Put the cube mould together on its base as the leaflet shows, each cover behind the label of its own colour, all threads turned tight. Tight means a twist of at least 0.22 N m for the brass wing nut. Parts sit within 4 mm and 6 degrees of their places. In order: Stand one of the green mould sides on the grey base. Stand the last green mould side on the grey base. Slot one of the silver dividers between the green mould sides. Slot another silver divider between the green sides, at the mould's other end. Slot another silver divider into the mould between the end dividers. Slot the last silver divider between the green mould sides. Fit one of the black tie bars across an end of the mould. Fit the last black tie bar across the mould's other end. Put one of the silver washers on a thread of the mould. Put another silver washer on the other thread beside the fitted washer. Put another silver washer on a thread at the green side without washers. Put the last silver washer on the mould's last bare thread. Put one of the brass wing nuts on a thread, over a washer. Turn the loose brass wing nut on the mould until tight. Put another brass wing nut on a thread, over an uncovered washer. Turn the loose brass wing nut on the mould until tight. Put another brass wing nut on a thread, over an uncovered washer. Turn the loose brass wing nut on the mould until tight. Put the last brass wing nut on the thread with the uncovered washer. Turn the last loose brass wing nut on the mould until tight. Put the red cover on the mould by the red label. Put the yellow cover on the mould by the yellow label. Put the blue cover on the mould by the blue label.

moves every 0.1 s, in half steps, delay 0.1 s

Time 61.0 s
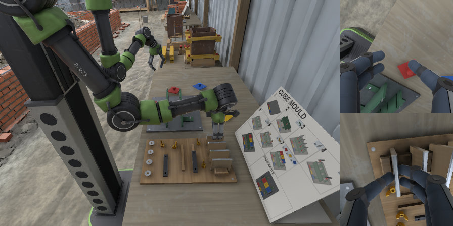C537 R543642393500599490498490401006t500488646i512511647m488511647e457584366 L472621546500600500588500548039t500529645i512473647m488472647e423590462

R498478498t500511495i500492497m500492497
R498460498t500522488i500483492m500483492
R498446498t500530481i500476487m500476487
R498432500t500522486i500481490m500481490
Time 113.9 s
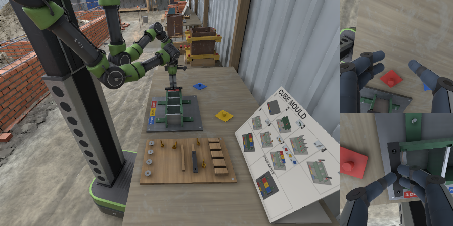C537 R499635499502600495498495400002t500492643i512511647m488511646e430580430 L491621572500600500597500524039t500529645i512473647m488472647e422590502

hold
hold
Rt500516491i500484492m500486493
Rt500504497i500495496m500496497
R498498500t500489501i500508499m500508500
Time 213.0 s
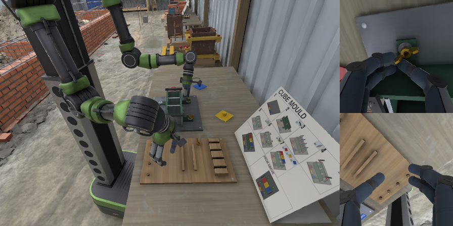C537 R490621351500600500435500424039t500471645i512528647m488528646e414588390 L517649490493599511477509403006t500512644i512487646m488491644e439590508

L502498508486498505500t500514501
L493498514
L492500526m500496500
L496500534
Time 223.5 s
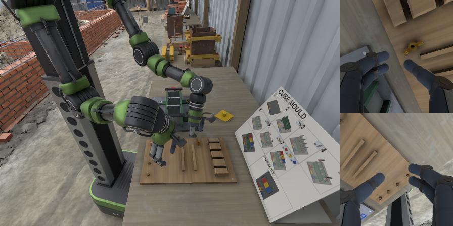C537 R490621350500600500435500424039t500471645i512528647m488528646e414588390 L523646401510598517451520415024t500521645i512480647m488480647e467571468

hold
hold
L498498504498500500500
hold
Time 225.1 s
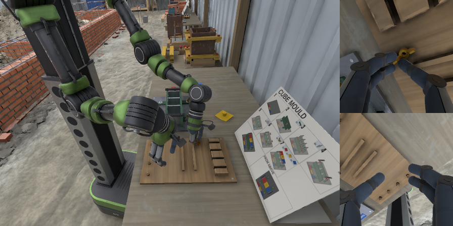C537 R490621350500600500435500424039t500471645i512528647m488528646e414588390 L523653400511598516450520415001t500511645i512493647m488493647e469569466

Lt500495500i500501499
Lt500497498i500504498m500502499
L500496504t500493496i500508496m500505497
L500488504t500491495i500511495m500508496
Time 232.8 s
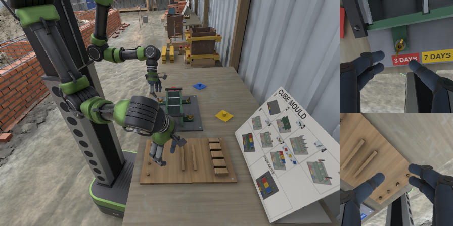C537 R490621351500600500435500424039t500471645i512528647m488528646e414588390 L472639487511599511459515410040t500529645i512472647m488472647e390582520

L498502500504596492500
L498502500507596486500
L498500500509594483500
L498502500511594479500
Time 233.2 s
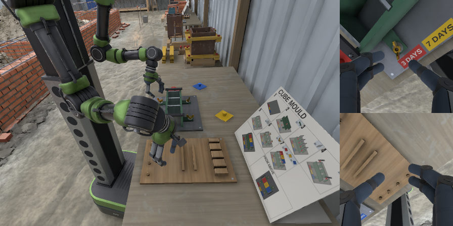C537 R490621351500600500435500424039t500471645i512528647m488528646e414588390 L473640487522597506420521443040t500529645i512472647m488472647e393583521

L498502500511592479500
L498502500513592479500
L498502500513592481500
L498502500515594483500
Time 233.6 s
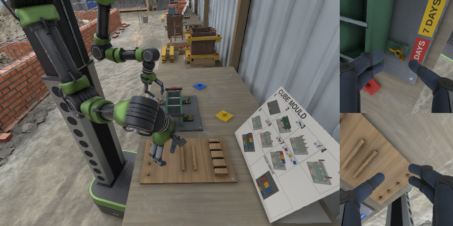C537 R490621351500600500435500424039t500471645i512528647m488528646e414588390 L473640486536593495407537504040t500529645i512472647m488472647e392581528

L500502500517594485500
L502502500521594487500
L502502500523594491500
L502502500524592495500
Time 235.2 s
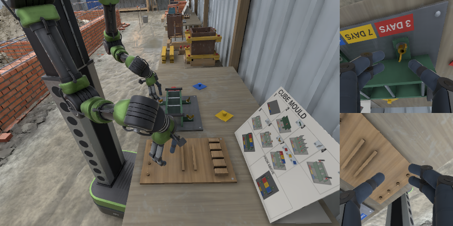C537 R490621351500600500435500424039t500471645i512528647m488528646e414588390 L475642484529595490533500594040t500529645i512472647m488472647e405580544

L512520497
L510532497
L504536498
L504528496
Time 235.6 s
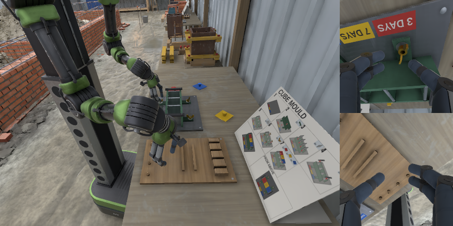C537 R490621351500600500435500424039t500471645i512528647m488528646e414588390 L477647483529595490533500594040t500529645i512472647m488472647e405581542

L508514492
L511502481
L510500471
L496498460
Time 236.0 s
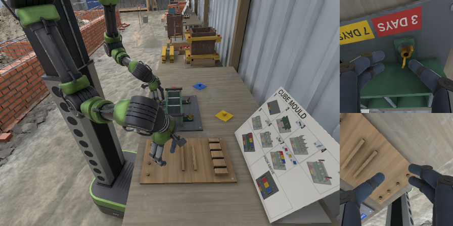C537 R490621351500600500435500424039t500471645i512528647m488528646e414588390 L479649481529595490533500594040t500529645i512472647m488472647e406582540

L479498457
L460498466
L447500485
L445500513t500497500
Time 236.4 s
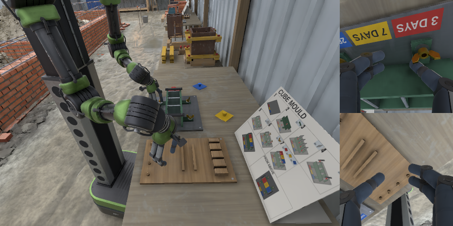C537 R490621351500600500435500424039t500471645i512528647m488528646e414588390 L474649474530595490533500594042t500531646i512472647m488472647e413584540

L454500535
L475502553t500498500
L499502558
L525502550
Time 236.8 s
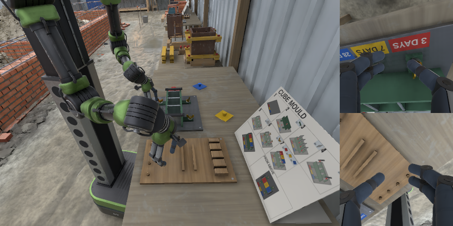C537 R490621351500600500435500424039t500471645i512528647m488528646e414588390 L468649481529595490533500594036t500526645i512472647m488472647e410580547

L544500531t500502500
L554500505t500503500
L551498481t500504500
L534498460t500504500
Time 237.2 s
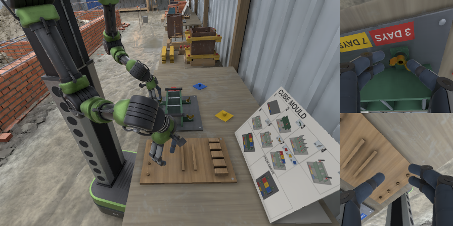C537 R490621351500600500435500424039t500471645i512528647m488528646e414588390 L477650484529595490533500594038t500528645i512472647m488472647e405581541

L515498447
L487500447t500501500
L464500458t500499500
L449500481
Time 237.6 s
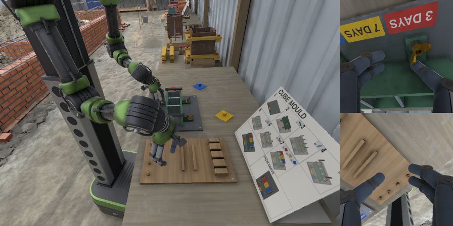C537 R490621351500600500435500424039t500471645i512528647m488528646e414588390 L477649475529595490533500594043t500533645i512472647m488472647e411584538

L444500503t500496500
L452500529t500495500
L465502550t500496500
L491502558t500498500
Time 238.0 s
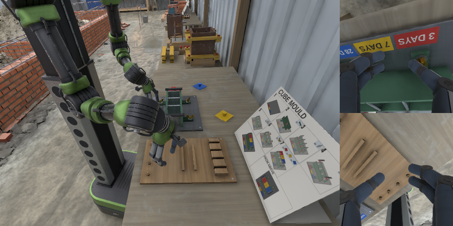C537 R490621350500600500435500424039t500471645i512528647m488528646e414588390 L469649476530595490533500594039t500528645i512472647m488472647e414583543

L515502555
L540500536t500502501
L551500517t500503501
L553500489t500504501
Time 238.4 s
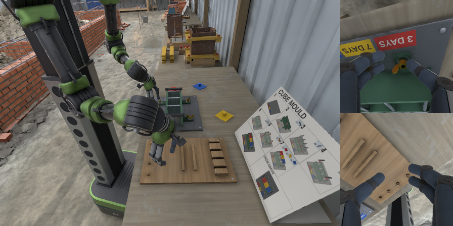C537 R490621351500600500435500424039t500471645i512528647m488528646e414588390 L472650485529595490533500594036t500525645i512472647m488472647e406580546

L542500466t500504501
L521500449t500503500
L497500446
L471500456
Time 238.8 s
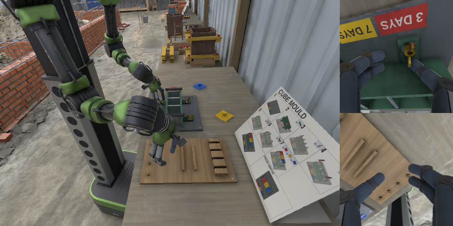C537 R490621351500600500435500424039t500471645i512528647m488528646e414588390 L479650478529595490533500594043t500532646i512472647m488472647e409584538

L454500471t500498499
L444498497t500497499
L447498521t500495499
L461500544
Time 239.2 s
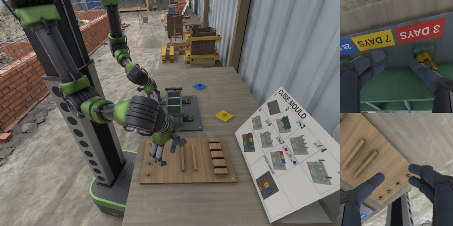C537 R490621351500600500435500424039t500471645i512528647m488528646e414588390 L471650475530595490533500594040t500530645i512472647m488472647e414583542

L481502555t500498500
L509502555
L531502546
L549500523
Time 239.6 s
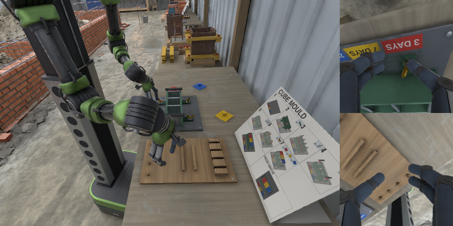C537 R490621351500600500435500424039t500471645i512528647m488528646e414588390 L470650483529595490533500594036t500526645i512472647m488472647e410580547

L554500499t500503501
L546500473t500504501
L529500456t500504501
L503500450t500502500
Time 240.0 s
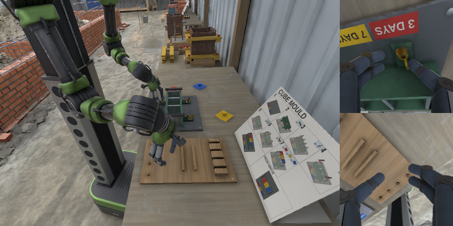C537 R490621351500600500435500424039t500471645i512528647m488528646e414588390 L478650482529595490533500594040t500529646i512472647m488472647e405582541

L481498453
L468500468
L467500486t500497499
L476500497t500496499
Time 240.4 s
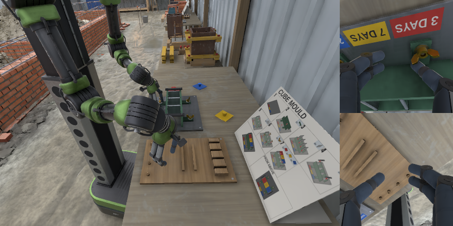C537 R490621351500600500435500424039t500471645i512528647m488528646e414588390 L476650475529595490533500594044t500533646i512472647m488472647e412584538

Lt500495499
Lt500494499
hold
Lt500496500
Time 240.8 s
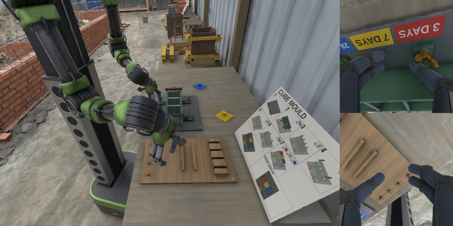C537 R490621351500600500435500424039t500471645i512528647m488528646e414588390 L474650474529595489533500594040t500530645i512472647m488472647e413584540

L496500504t500497500
L488500503
L480500505
L469500514
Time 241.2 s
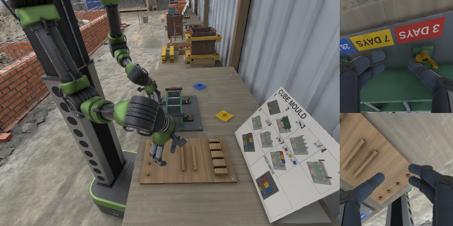C537 R490621351500600500435500424039t500471645i512528647m488528646e414588390 L473650474529595490533500594038t500528645i512472647m488472647e413584540

L466500526
L475500543t500501500
L491500552
L515502551t500503501
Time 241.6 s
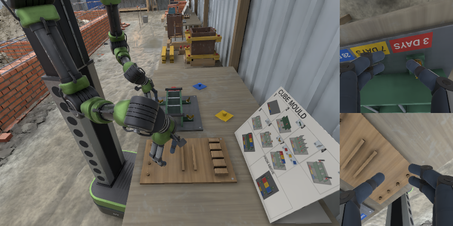C537 R490621350500600500435500424039t500471645i512528647m488528646e414588390 L468650479529595490533500594036t500525645i512472647m488472647e413582545

L536502538t500504501
L549500515t500505501
L553498491t500505501
L540498472t500505501
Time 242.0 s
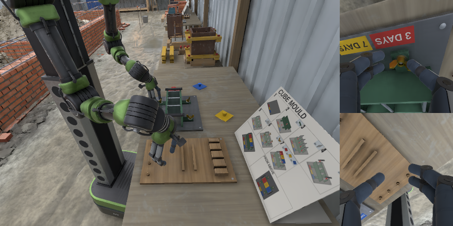C537 R490621351500600500435500424039t500471645i512528647m488528646e414588390 L474650485529595490533500594038t500527645i512472647m488472647e405580545

L526500463
L506500460
L492500461
L480498469t500498499
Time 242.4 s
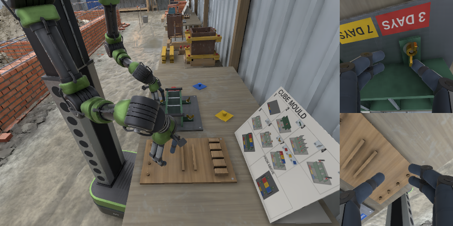C537 R490621351500600500435500424039t500471645i512528647m488528646e414588390 L479650478529595490533500594044t500533646i512472647m488472647e409584538

L475498479t500496499
L475498486t500495499
L474500492t500493499
L476500499t500491498
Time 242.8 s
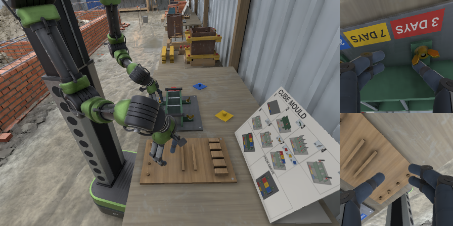C537 R490621351500600500435500424039t500471645i512528647m488528646e414588390 L476650475530595490533500594047t500537646i512472647m488472647e412584539

L476500501t500489498
L478500503t500487498
L480500503t500485497
Lt500484497
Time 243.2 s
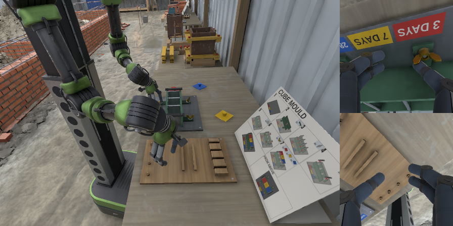C537 R491621351500600500435500424039t500471645i512528647m488528646e414588390 L475650475530595489535500594047t500537646i512472647m488472647e413584540

L482500503t500482497
Lt500481496
Lt500480496
Lt500480495
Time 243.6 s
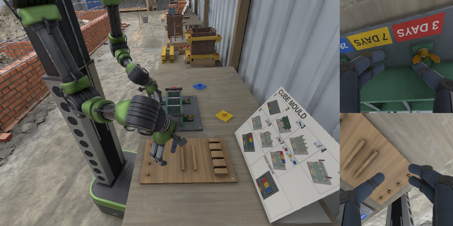C537 R491621351500600500435500424039t500471645i512528647m488528646e414588390 L475650475530595489535500594045t500535646i512472647m488472647e413584541

Lt500479495
Lt500478495
Lt500478494
Lt500478494
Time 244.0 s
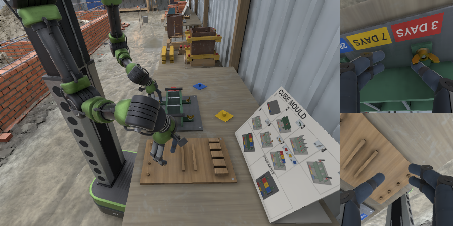C537 R491621351500600500435500424039t500471645i512528647m488528646e414588390 L475650475530595489535500594043t500533646i512472647m488472647e412584541

Lt500478494
Lt500477494
L482500499t500486497i500501500m500502500
L492500498t500491498i500505499m500505499
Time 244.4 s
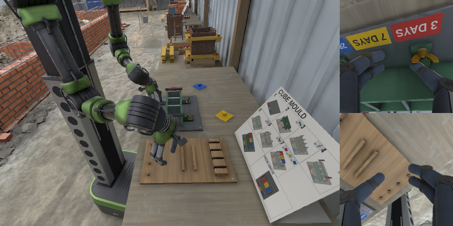C537 R491621351500600500435500424039t500471645i512528647m488528646e414588390 L475650475530595489535500594042t500532646i512472647m488472647e412583541

L500498498t500486496i500510497m500511497
L508492502t500479494i500514496m500515496
L512486505t500481494i500511497m500511497
L512478507t500502501i500493502m500492502
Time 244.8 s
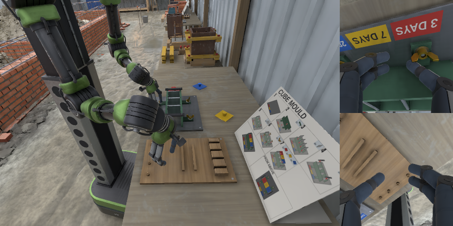C537 R490621351501600500435500424039t500471645i512528647m488528646e414588390 L476649475529595489534500594015t500517642i512484643m488485644e411584539

L510468509t500511504
L507450510500496500500t500512504m500489503
L507436518502494502500
L510430531502490504500
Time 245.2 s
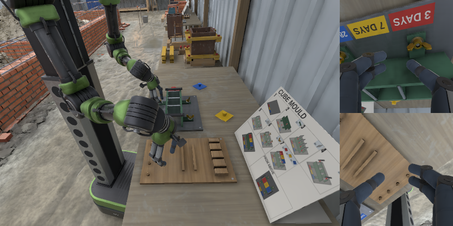C537 R490621350500600500435500424039t500471645i512528647m488528646e414588390 L477643476529595490532500595035t500527645i512475646m488475647e410584538

L517436547502486508500
L528446572503478512500
L539458592503470514500
L548472609503464516500
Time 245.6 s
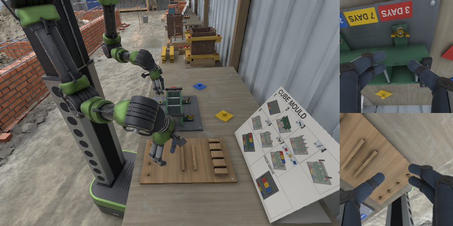C537 R490621351500600500435500424039t500471645i512528647m488528646e414588390 L481632486524597494523501597036t500528645i512474646m488474647e405584536

L551486617503462518500
L553498621501460520500
L551510623501460520500
L549524619499462518500
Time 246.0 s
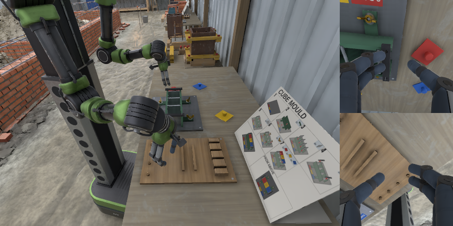C537 R490621351500600500435500424039t500471645i512528647m488528646e414588390 L491630510511599498496502600036t500528645i512474646m488474647e403587517

L546536611499466518500
L539550592499472514500
L528560572499478510500
L517568545502486506500
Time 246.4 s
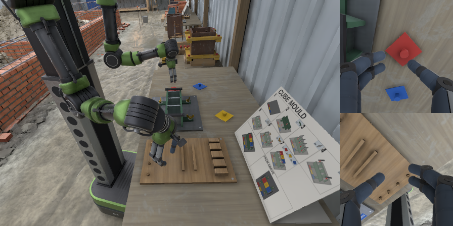C537 R490621351500600500435500424039t500471645i512528647m488528646e414588390 L498638527502600498478503597036t500528645i512474646m488474647e415589509

L508566527502490504500
L503544512
L500520504500498500500
hold
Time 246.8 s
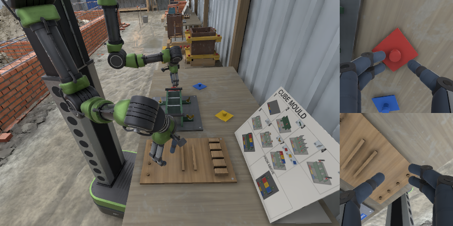C537 R490621351500600500435500424039t500471645i512528647m488528646e414588390 L500647530500600498473502596036t500528645i512474646m488474647e418590509

hold
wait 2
L498518500t500495500i500504500m500505500
L498534500
L498540500t500495500i500504500m500505500
